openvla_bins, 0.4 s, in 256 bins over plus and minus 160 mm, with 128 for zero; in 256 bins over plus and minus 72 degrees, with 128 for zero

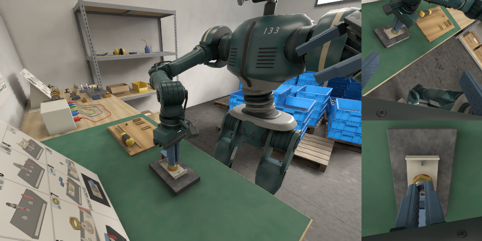R -21 119 508, 2 90 44, -63 35 -69, 9. L 270 -122 335, -73 36 59, 21 -70 69, 110. Base. Camera 388, -3 -91 -42

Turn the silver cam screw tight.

123 129 127 129 207 165 0 128 128 128 128 128 128 255 128 128 128
